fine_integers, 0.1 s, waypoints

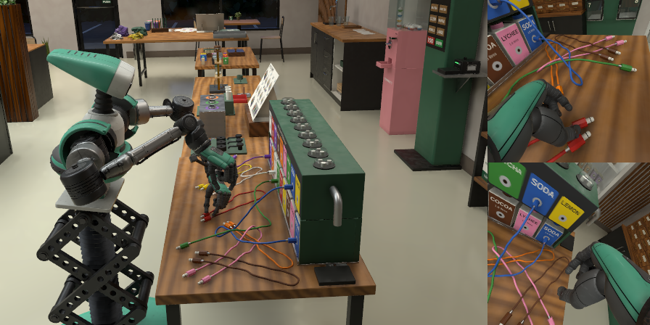R 471 -331 262, 1 -1 -100, 98 -18 1, 14, tips 15 27 124, 15 67 125, 6 43 74, -10 40 66, -22 39 60. L 416 -46 38, -33 -33 -88, -66 75 -4, 16, tips 15 -25 125, 16 -68 126, 6 -43 75, -10 -40 67, -22 -39 59. Base. Camera 480 -1735 875, 3 93 -36, 100 -4 -2
47059,-33072,26230,24006,20062,58,1362,1500,2655,12440,1527,6693,12531,643,4341,7391,-1007,3994,6623,-2153,3875,5955,41566,-4615,3794,9291,-25237,2837,1586,1548,-2499,12470,1562,-6844,12593,641,-4327,7464,-989,-4021,6663,-2168,-3872,5947,0,0,0

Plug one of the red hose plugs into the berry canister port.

47117,-32989,26272,24002,20066,59,1385,1486,2627,12425,1486,6812,12524,632,4369,7372,-1030,4032,6520,-2128,3871,5964,41107,-4841,1283,9180,-25249,2813,1508,1530,-2398,12464,1552,-6877,12593,554,-4325,7420,-994,-4018,6670,-2149,-3868,5943,-10,9,-1
